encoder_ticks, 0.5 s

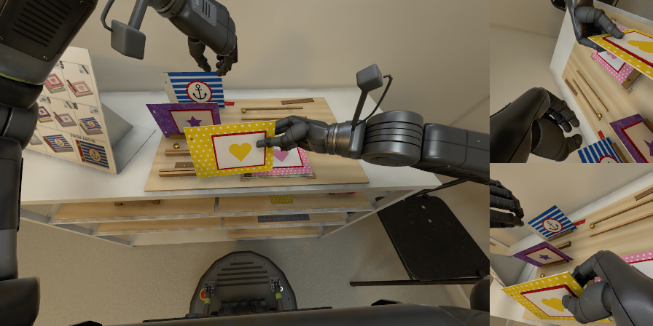R joints 100 69 -89 140 67 -32 122, 389 -57 997, -10 94 -33, 95 -1 -31, 0, tips 14 38 123, 22 52 125, 6 52 125, -10 42 56, -22 42 51. L joints 106 28 -59 100 83 -86 -29, 517 41 1095, 55 15 -82, -3 99 16, 9, tips 15 -35 124, 21 -59 126, 4 -59 125, -12 -60 122, -28 -62 109. Torso joints 197. Base. Head -3 47. Camera 141 -6 1269, 57 -4 -82, -5 -100 1
3182,2835,1040,3643,2810,1687,3435,0,14,38,123,22,52,125,6,52,125,-10,42,56,-22,42,51,3249,2363,1371,3185,2996,1074,1716,9,15,-35,124,21,-59,126,4,-59,125,-12,-60,122,-28,-62,109,197,0,0,2048,2013,2583

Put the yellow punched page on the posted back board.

3232,2913,1043,3486,3334,1502,3119,0,20,73,104,19,35,116,4,33,114,-11,42,56,-21,41,52,3246,2363,1370,3183,2995,1075,1714,10,15,-35,124,21,-59,125,4,-59,125,-12,-60,122,-28,-62,109,198,0,0,2048,2013,2583
